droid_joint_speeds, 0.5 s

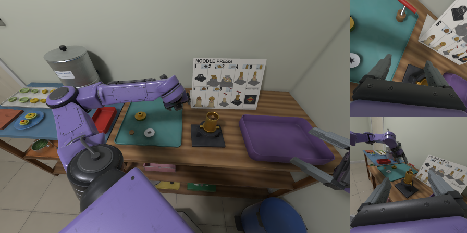R joints 138 53 32 112 53 -57 56, 480 -80 293, 6 100 -7, 94 -3 35, 94. L joints 73 88 114 135 30 103 73, 462 363 179, 51 25 -82, 76 -57 30, 84. Torso joints 658. Base. Camera 107 54 612, 49 46 -74, 69 -73 0

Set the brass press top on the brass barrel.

[0.01, 0.00, 0.00, 0.00, 0.00, 0.00, 0.01, 0.00, -0.11, 0.42, -0.09, -0.49, 0.70, -0.15, -0.01, 0.11, -0.003, 0.000, 0.000, 0.000]
